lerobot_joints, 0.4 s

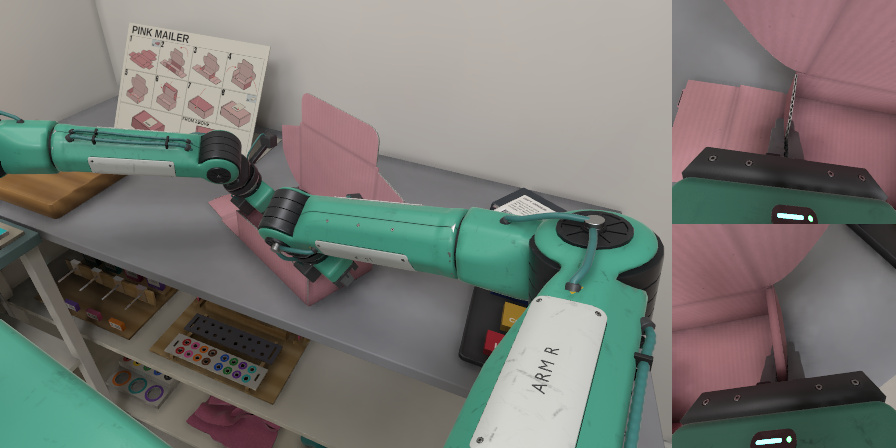R joints 94 8 -107 97 -119 86 -66, 600 35 874, 50 -18 -84, -33 -94 0, 10. L joints 80 51 -90 102 62 -57 39, 686 242 870, 51 -18 -84, -32 -95 0, 2. Torso joints 574. Base. Camera 99 -220 1423, 69 38 -61, 51 -86 4
{"right_j1.pos": 93.6, "right_j2.pos": 7.6, "right_j3.pos": -106.5, "right_j4.pos": 97.3, "right_j5.pos": -118.9, "right_j6.pos": 85.8, "right_j7.pos": -66.1, "right_grip.pos": 9, "left_j1.pos": 80.1, "left_j2.pos": 51.4, "left_j3.pos": -90.1, "left_j4.pos": 101.8, "left_j5.pos": 62.1, "left_j6.pos": -56.7, "left_j7.pos": 39.1, "left_grip.pos": 2, "t1.pos": 573.7, "forward.pos": 0.0, "left.pos": 0.0, "turn_left.pos": 0.0}

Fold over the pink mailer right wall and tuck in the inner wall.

{"right_j1.pos": 92.4, "right_j2.pos": 7.3, "right_j3.pos": -108.0, "right_j4.pos": 96.9, "right_j5.pos": -120.9, "right_j6.pos": 84.8, "right_j7.pos": -65.1, "right_grip.pos": 7, "left_j1.pos": 79.6, "left_j2.pos": 51.1, "left_j3.pos": -90.3, "left_j4.pos": 101.5, "left_j5.pos": 61.4, "left_j6.pos": -56.1, "left_j7.pos": 39.4, "left_grip.pos": 0, "t1.pos": 571.2, "forward.pos": -0.1, "left.pos": 0.1, "turn_left.pos": 0.0}
